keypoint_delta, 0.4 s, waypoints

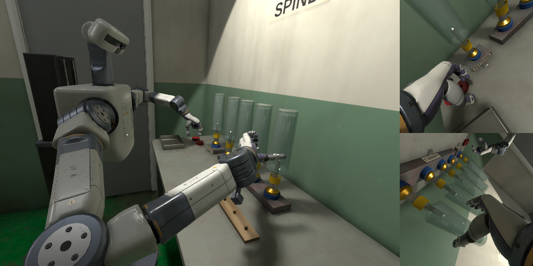R 228 218 547, 91 2 42, -42 1 91, 96, tips 16 -12 123, 21 105 125, 4 107 126, -12 107 122, -27 101 104. L -25 353 1096, 0 100 0, -99 0 -14, 44, tips 16 -17 124, 24 -76 125, 6 -77 125, -10 -40 66, -21 -39 59. Base. Camera 1166, 1 30 95, 100 -4 0

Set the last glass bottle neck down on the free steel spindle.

R451492478500500501500501501t500500500i500500500m500500500r500500500l499503498 L500500500500499500500499500t500500500i500500500m500500500r500500500l500500500 B500500500
